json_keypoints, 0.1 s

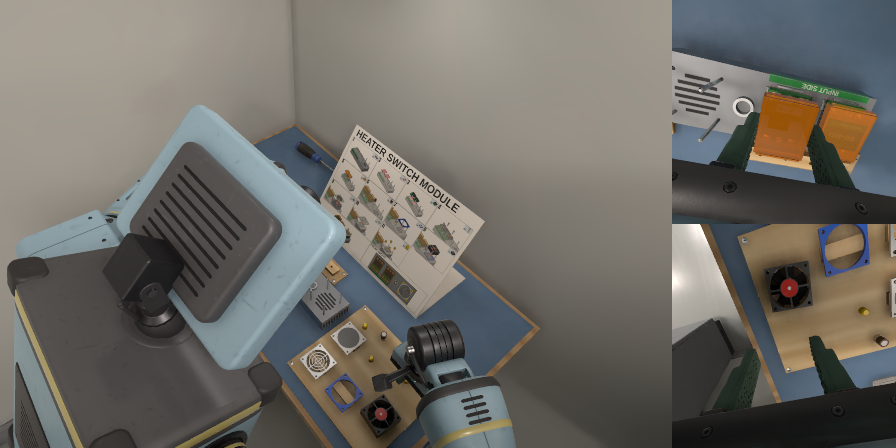R 420 -258 123, 1 1 -100, 6 100 1, 52. L 447 138 77, 0 0 -100, 1 100 0, 49. Base. Camera 90 -377 973, 43 48 -76, 77 -64 4
{"right": {"points": [418.6, -258.5, 243.5, 417.4, -293.7, 123.3, 421.7, -222.0, 123.7]}, "left": {"points": [447.1, 137.7, 197.0, 447.5, 172.5, 77.1, 446.7, 103.4, 76.9]}, "base": [0.0, 0.0, 0.000]}

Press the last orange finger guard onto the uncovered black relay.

{"right": {"points": [418.4, -258.5, 243.6, 417.2, -293.7, 123.4, 421.5, -222.0, 123.8]}, "left": {"points": [447.9, 138.0, 192.0, 448.3, 168.2, 72.1, 447.7, 108.5, 71.9]}}
